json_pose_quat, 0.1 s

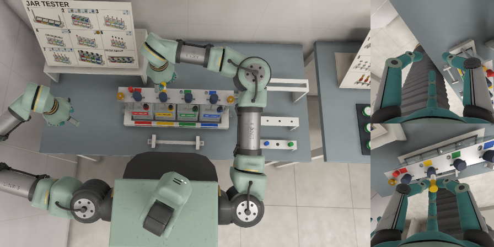R 464 45 353, -1 0 -100, -72 -69 1, 14, tips 0 -13 146, 15 9 146, -12 8 146. L 330 394 300, 0 -1 -100, 100 -2 0, 47, tips 0 31 147, 27 -16 147, -27 -16 147. Base. Camera 80 -44 1283, 24 0 -97, 3 -100 0
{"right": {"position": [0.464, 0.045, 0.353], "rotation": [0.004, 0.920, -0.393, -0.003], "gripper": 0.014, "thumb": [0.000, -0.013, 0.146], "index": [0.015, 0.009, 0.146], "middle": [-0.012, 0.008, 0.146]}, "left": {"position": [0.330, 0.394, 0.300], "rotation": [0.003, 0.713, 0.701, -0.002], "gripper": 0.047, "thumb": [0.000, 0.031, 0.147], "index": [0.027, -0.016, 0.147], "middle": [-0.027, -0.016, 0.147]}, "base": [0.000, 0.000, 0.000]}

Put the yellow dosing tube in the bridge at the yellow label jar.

{"right": {"position": [0.478, 0.080, 0.324], "rotation": [-0.001, 0.920, -0.393, -0.001], "gripper": 0.000, "thumb": [0.000, -0.001, 0.140], "index": [0.000, 0.000, 0.137], "middle": [0.004, -0.001, 0.137]}}
